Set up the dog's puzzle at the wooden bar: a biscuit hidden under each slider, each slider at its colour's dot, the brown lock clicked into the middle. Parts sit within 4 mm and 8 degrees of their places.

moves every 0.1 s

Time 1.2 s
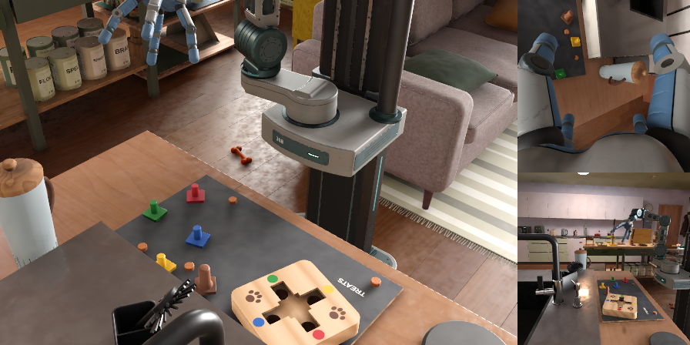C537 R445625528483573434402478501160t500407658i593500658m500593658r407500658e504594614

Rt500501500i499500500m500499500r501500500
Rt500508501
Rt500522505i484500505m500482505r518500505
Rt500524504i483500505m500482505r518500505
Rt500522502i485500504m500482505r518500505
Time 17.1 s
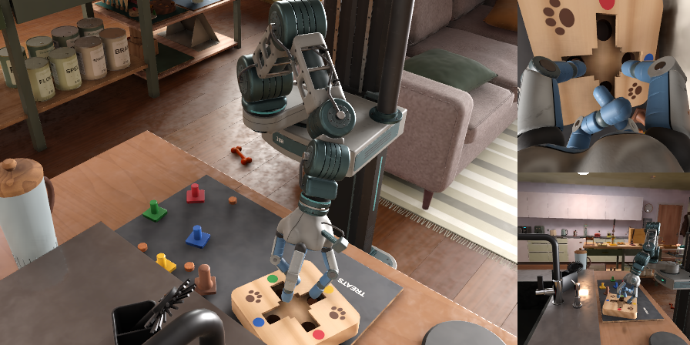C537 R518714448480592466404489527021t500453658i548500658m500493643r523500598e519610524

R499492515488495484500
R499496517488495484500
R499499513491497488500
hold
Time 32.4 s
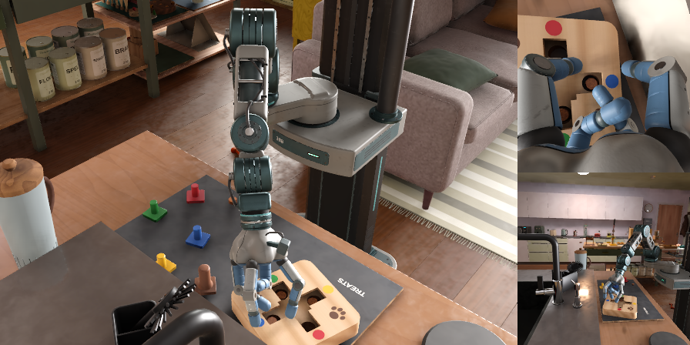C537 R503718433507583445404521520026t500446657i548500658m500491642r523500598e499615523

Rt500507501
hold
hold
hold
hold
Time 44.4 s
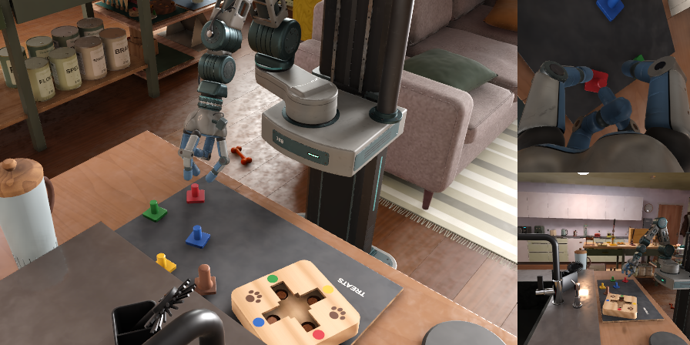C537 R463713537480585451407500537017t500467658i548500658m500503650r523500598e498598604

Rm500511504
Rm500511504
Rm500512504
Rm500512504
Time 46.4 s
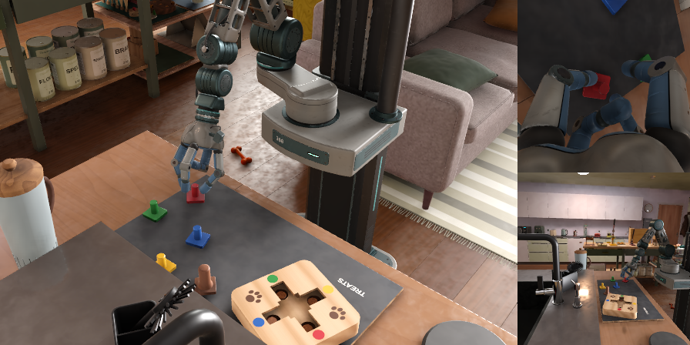C537 R461721535480585451407500537029t500477658i548500658m500525658r523500598e494603597

Rm500493501
Rm500493501
Rm500493500
Rm500491499
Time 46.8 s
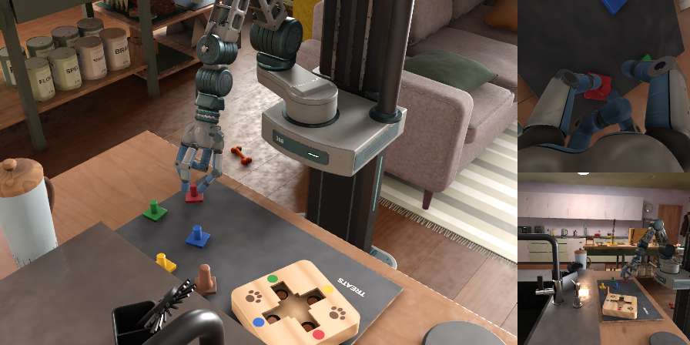C537 R461721535480585451407500537016t500482658i548500658m500517659r523500598e494603597

Rm500492498
Rt500500499m500490497
Rt500501499m500489497
Rt500503498m500488496
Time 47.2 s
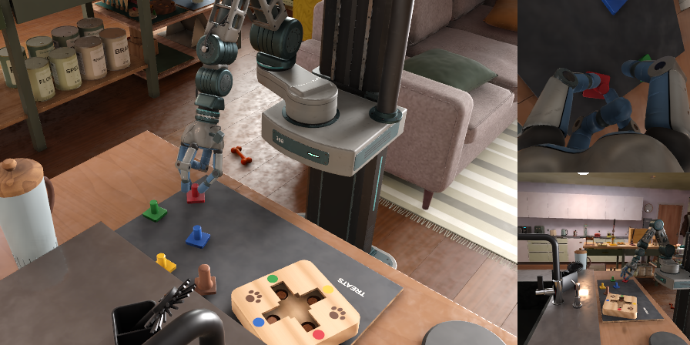C537 R461721535480585451407500537014t500479658i548500658m500513659r523500598e494603597

Rt500506497m500487494
Rt500508497m500489494
Rt500511496m500492495
R502495498
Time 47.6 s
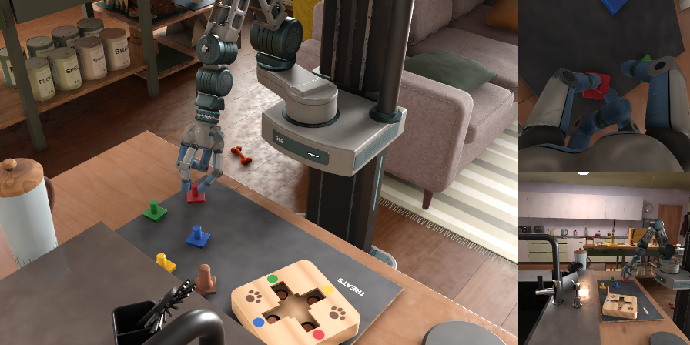C537 R461720535480585451407500537013t500481658i548500658m500514659r523500598e494603597

R504488494500499500500
R509482484500497500500
R516479471500496500500
R524480460500495500500
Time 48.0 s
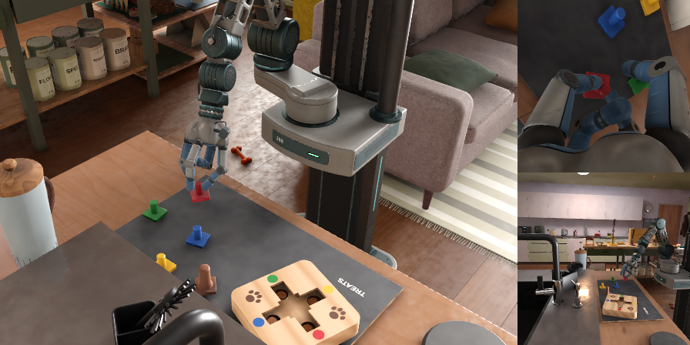C537 R466713527483585450406500533013t500483657i548500658m500515660r523500598e497600598

R528483454500495500500
R528487451500494500500
R529490451500494500500
R529491450500494500500
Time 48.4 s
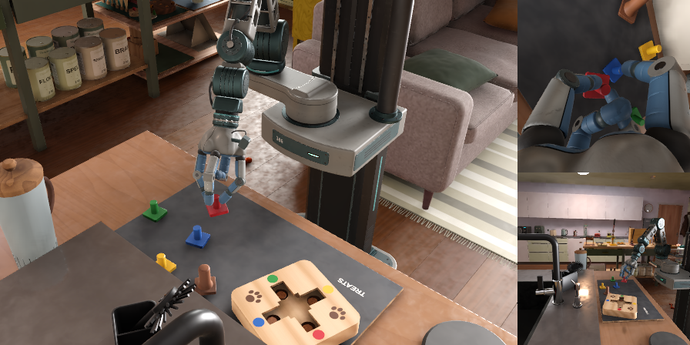C537 R478708506487585449403500525013t500483657i548500658m500515660r523500598e499600590

R529492450499494501500
R529494451499494500500e504510471
R530496451500494500500
R530496451500494500500
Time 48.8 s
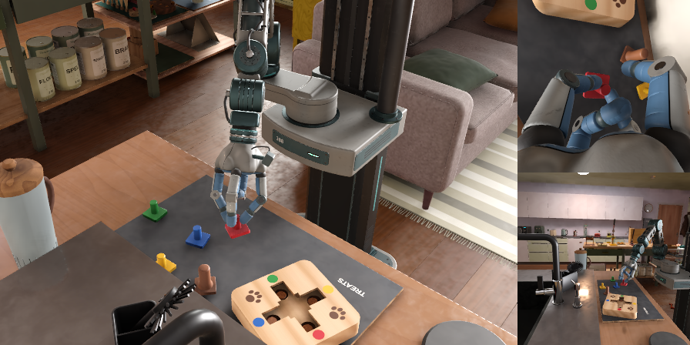C537 R491705486491585448401500517013t500483657i548500658m500515660r523500598e500604577

R529497450499494500500
R528498450499495500500
R529499451499495500500
R530500450500494500500
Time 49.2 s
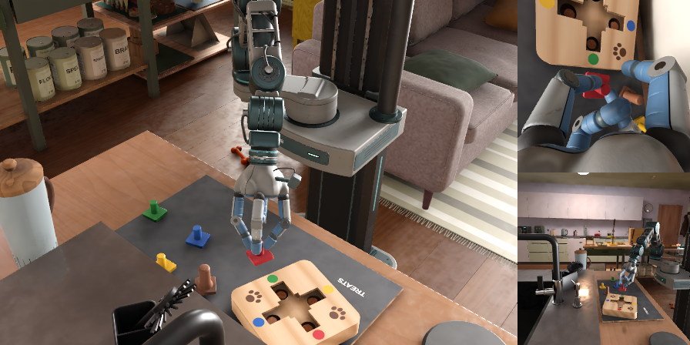C537 R503705464495585448400500509013t500483657i548500658m500515660r523500598e502609561

R529501450500494500500
R528502452499494500500e508520462
R527504454499494500500e509523463
R523506462499495500500
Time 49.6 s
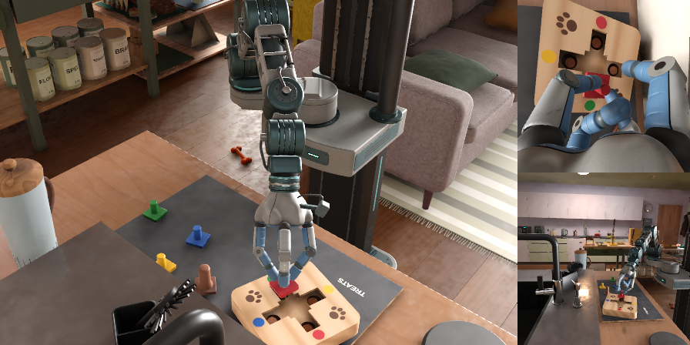C537 R515706444500585448400500500013t500483657i548500658m500515660r523500598e505617544

R516509473499497500500
R509508485499498500500
hold
R500500499
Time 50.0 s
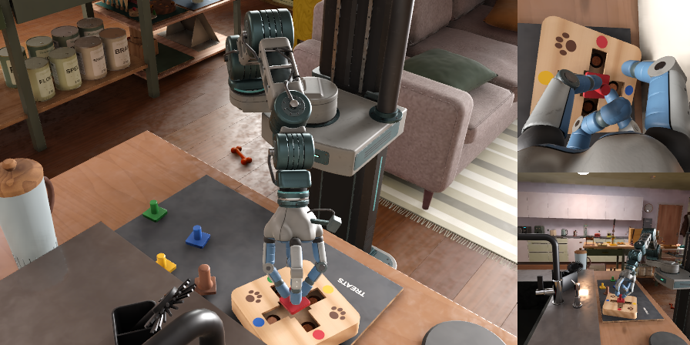C537 R518708439501585447400500498013t500483657i548500658m500515660r523500598e507621537

hold
hold
R503502500500503504500
R505503500500505508500
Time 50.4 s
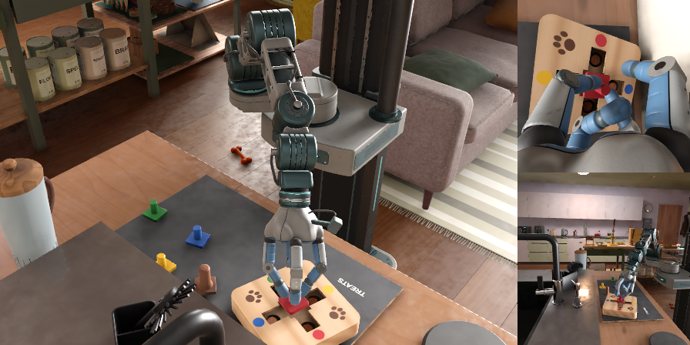C537 R518709439497585447400497500013t500483657i548500658m500515660r523500598e508621537

R505506500500504507500
R502507501
R499510501
R500510500
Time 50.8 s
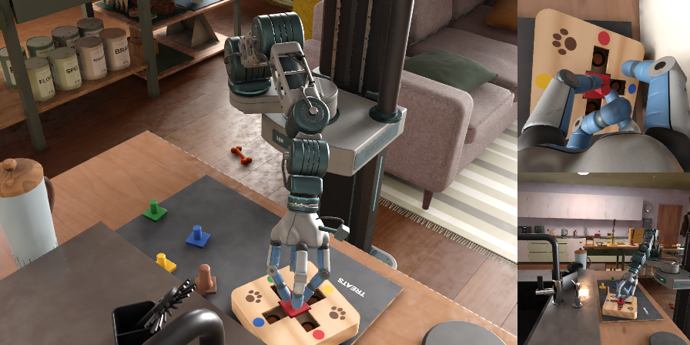C537 R519713439492585447400492503013t500483657i548500658m500515660r523500598e511623535

R501508499
R501503498
hold
hold
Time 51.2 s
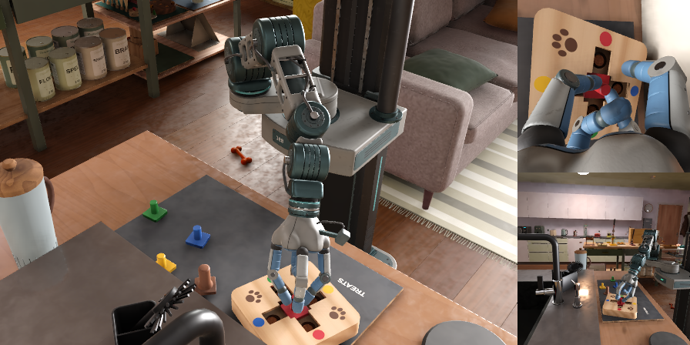C537 R519714438492585447400492503013t500483657i548500658m500515660r523500598e512624534

R500500500
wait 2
R501500499
R501500498500501500500
R502500497
R503500495
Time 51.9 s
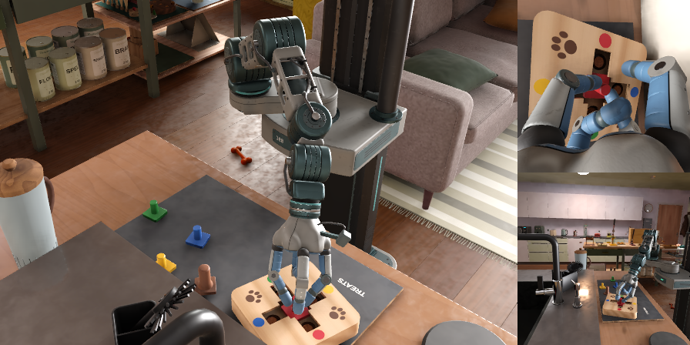C537 R520714437491585447400492504013t500483657i548500658m500515660r523500598e512624533

R506500490
R509500485
R511500482
R511500482
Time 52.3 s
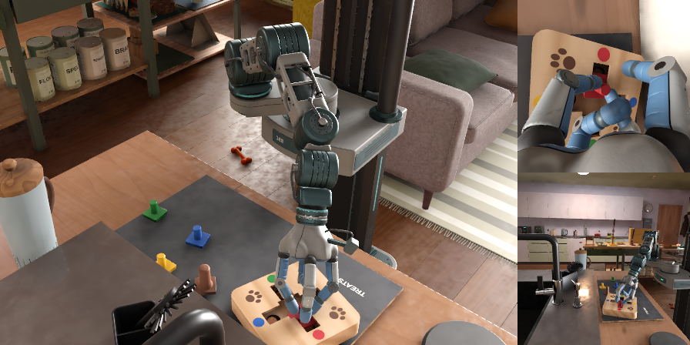C537 R523714432491585448400492504013t500483657i548500658m500515660r523500598e514627528

R508500487
R504500493
hold
hold
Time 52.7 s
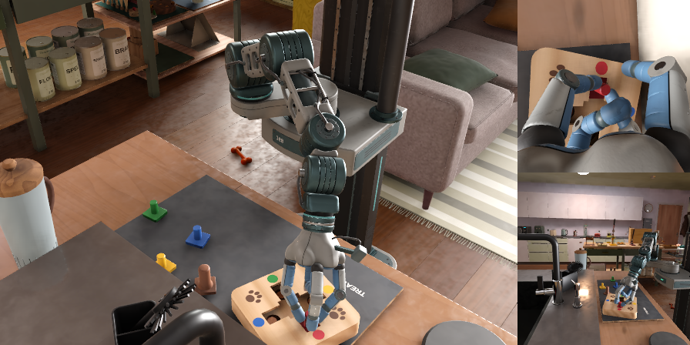C537 R525714428491585448400492504013t500483657i548500658m500515660r523500598e515628525

hold
Rt500488499m500507500
Rt500490497
Rt500490497m500507500
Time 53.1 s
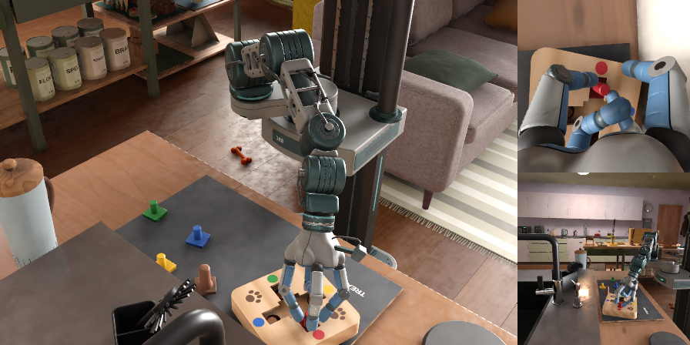C537 R525714428491585447400492504027t500474655i548500658m500520659r523500598e515628525

Rt500493500m500507499
Rt500497503m500507499
Rt500500503
hold
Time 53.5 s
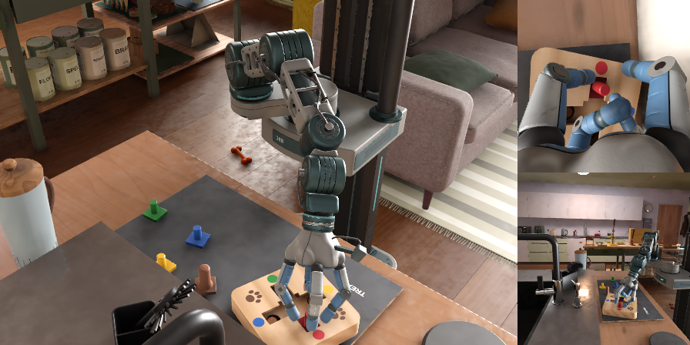C537 R525714428491585447400492504037t500471657i548500658m500527658r523500598e515628525

Rm500502499
Rm500501499
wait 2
R499490502500502500500
R496480505500504499500
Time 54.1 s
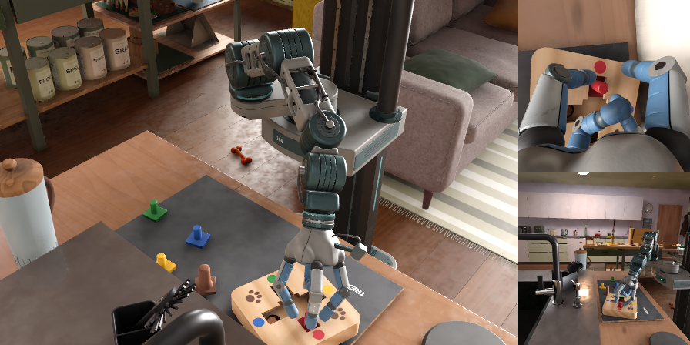C537 R525712429490585447400492506038t500471657i548500658m500528658r523500598e515628526

R488473515499506499500
R478473526499508499500
R472478535500509499500e488481534
R469485539500509499500
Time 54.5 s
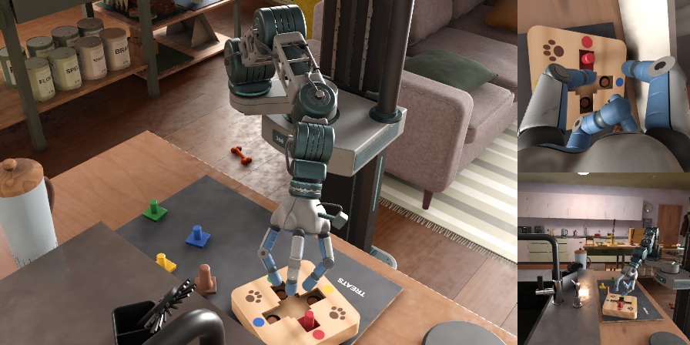C537 R516702440486584448402494517038t500471657i548500658m500528658r523500598e512619536

R467492540500509499500
R466496541500509499500
R465500541500510499500
R466502541500510499500
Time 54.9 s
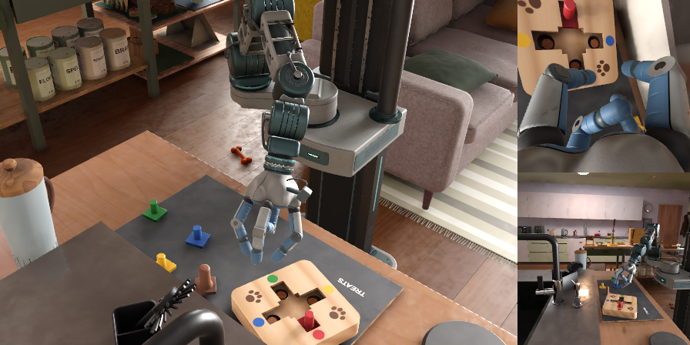C537 R501700457480584449405496530038t500471657i548500658m500528658r523500598e507612551

R466504541500510499500
R466506541500509499500
R466507540500509499500
R467509540500509499500
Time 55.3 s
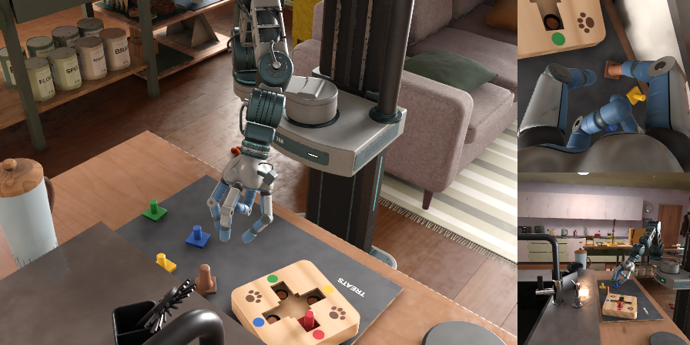C537 R487703475475584451410498543038t500471657i548500658m500528658r523500598e503608563

R467511540500510499500e495496525
R468512540500510499500
R469513539500509499500
R471515534500508499500
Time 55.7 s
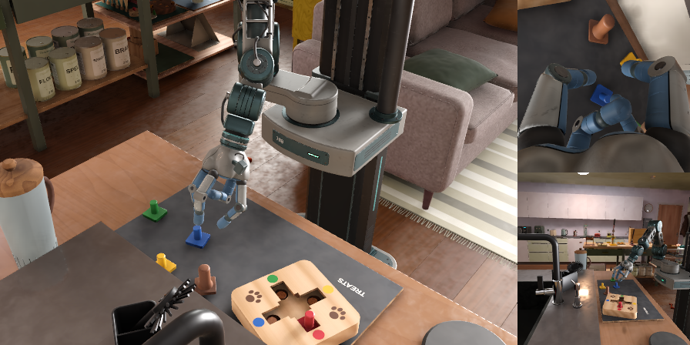C537 R474708491470584455416499554038t500471657i548500658m500528658r523500598e501606573

R478516526500507499500
R486514517500505499500
R493509508
hold
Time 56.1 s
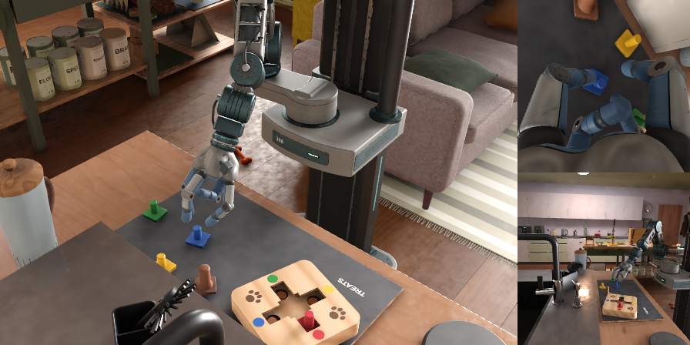C537 R469713497468584456419500559038t500471657i548500658m500528658r523500598e499606575

hold
hold
hold
R497508498
R494517496
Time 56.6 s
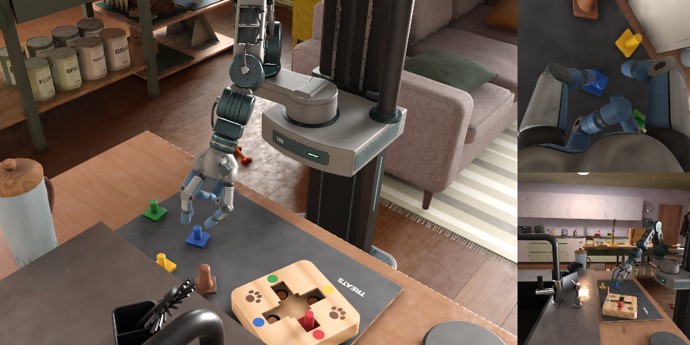C537 R468715497468584456419500559038t500471657i548500658m500528658r523500598e499607574

R494520496
R497516497
R499509499
hold
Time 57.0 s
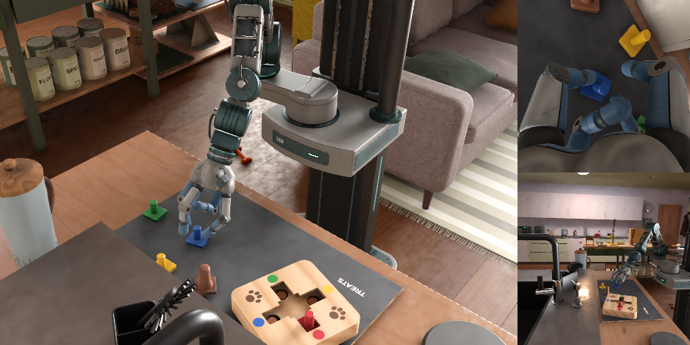C537 R467721496468584456419500559038t500471657i548500658m500528658r523500598e497610569

hold
hold
Rt500511500m500493501
hold
Rm500493501
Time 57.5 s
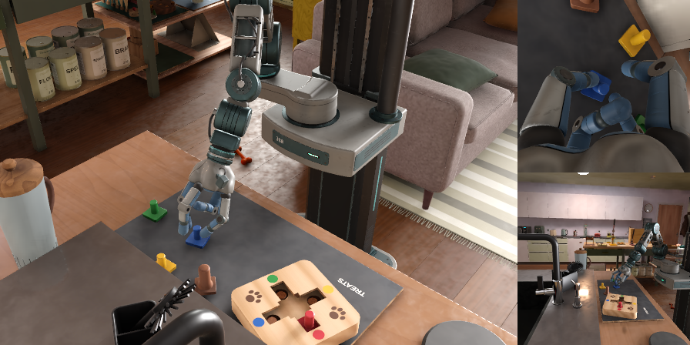C537 R466721496468584456419500559026t500479658i548500658m500524658r523500598e497610569

Rm500493501
Rm500492500
Rm500491499
Rm500493498
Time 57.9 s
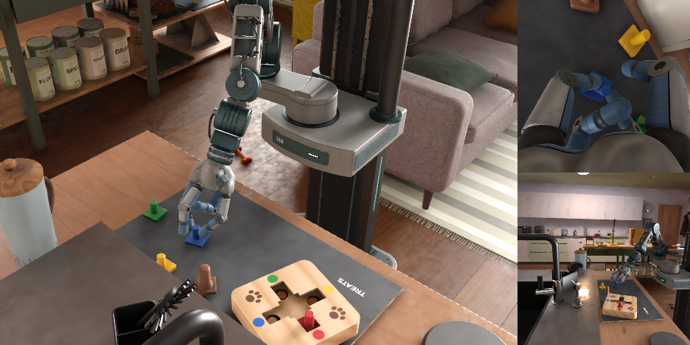C537 R466721496468584456419500559016t500482658i548500658m500516659r523500598e497610569

Rm500490496
Rm500487495
Rt500502499m500486494
Rt500504499m500485493
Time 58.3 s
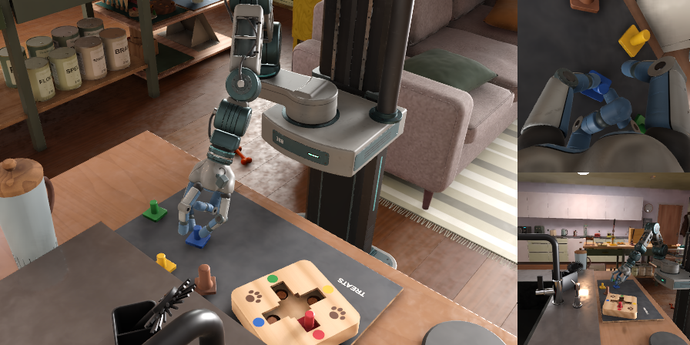C537 R466721496468584456419500559014t500479658i548500658m500512658r523500598e497610569

Rt500507498
Rt500510496m500489494
R501496499501499500500
R503489497501496500500
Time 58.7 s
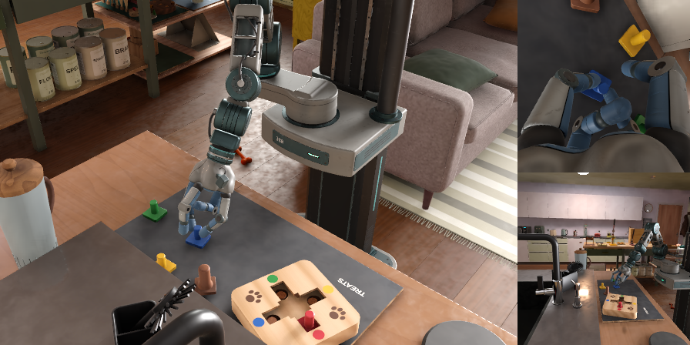C537 R467720496468584456419500559013t500480658i548500658m500512659r523500598e497610569

R509481490500492500500
R517477481500488500500
R525478471500485500500
R530481465500483500500e503500495
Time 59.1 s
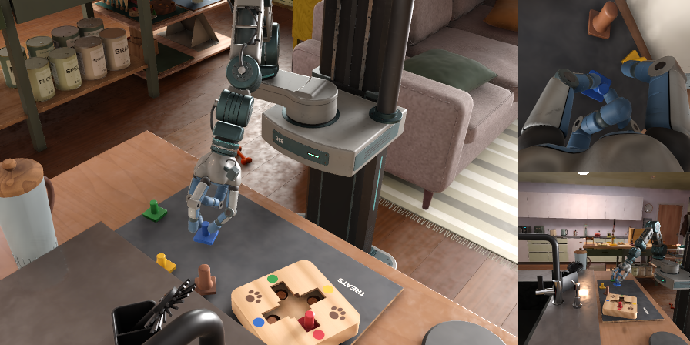C537 R473712488476584452411500545013t500480658i548500658m500512659r523500598e498607571

R532485463500482500500
R534488463500482500500
R535491461499482500500
R534493461499482500500
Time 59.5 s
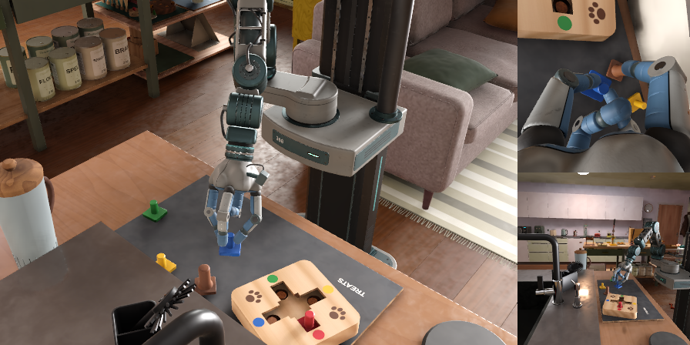C537 R488706472489584447402500521013t500480658i548500658m500512659r523500598e498608565

R534495462500482500500
R534496461500482500500
R535498460500482499500
R535500461499483499500e501515469
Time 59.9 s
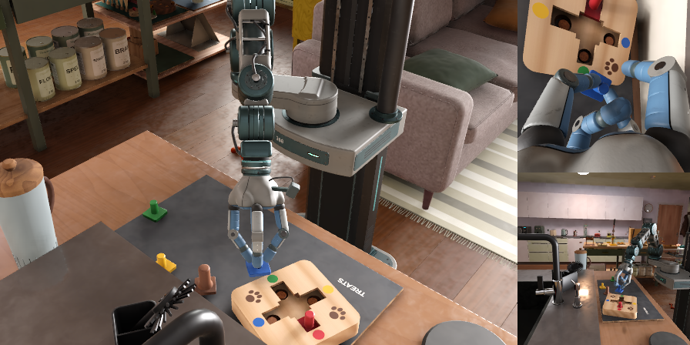C537 R502705456503585447400500495013t500480658i548500658m500512659r523500598e498612552

R533502462499483500500e502517468
R531504464499484500500e503520467
R525506470500486500500
R517510481500490500500
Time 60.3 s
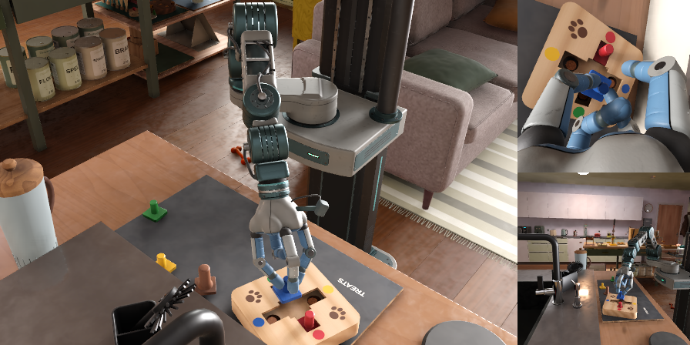C537 R516706441515585449404500472013t500480658i548500658m500512659r523500598e499620539

R509509490499494499500
hold
R500500500
R500500500500500500500
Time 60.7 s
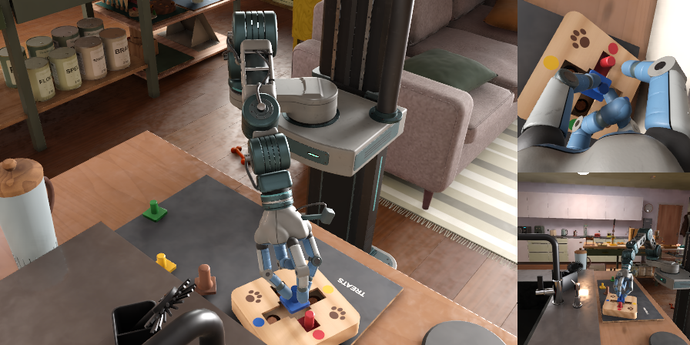C537 R518708438518584449406500467013t500480658i548500658m500512659r523500598e499622536

hold
hold
R500502501
R500503501500501500500
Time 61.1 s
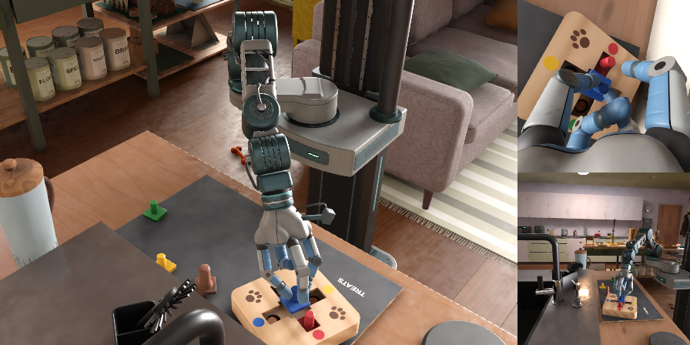C537 R518709438518584449406500467013t500480658i548500658m500512659r523500598e499622536

R500506500
R500507500
R500510500
R500511500
